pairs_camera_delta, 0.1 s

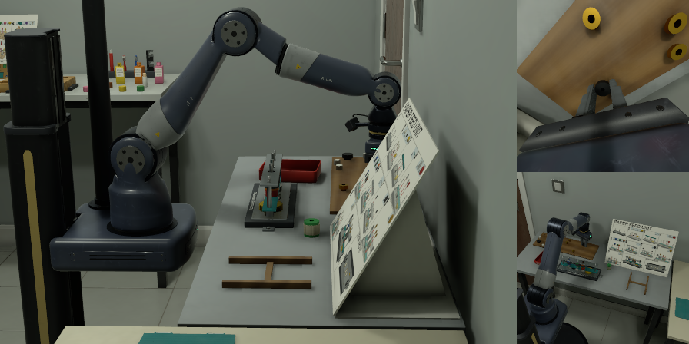R 272 40 1892, 2 96 26, 44 -24 86, 27. Base. Camera 570, -2 -96 -27

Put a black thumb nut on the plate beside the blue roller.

position x=+0 y=-2 z=+0 rotation rx=+0.0 ry=+0.0 rz=-0.1 grip=-27 | base forward=+0 left=+0 turn_left=+0.0
